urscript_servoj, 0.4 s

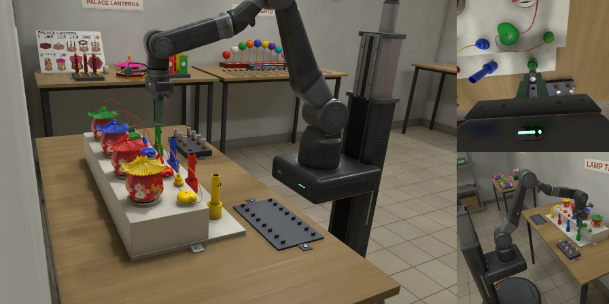R joints 9 38 70 0 72 -8, 597 -152 135, 1 0 -100, -3 -100 0, 13. Torso joints 365. Base. Camera 977 973 460, -46 -82 -34, -88 48 5
servoj([0.1581, 0.6555, 1.2247, 0.0003, 1.2508, -0.1322])
rq_move(224)
set_torso([0.365])
set_base([0.000, 0.000, 0.0000])

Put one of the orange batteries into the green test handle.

servoj([0.1577, 0.6578, 1.2331, -0.0002, 1.2371, -0.1315])
rq_move(188)
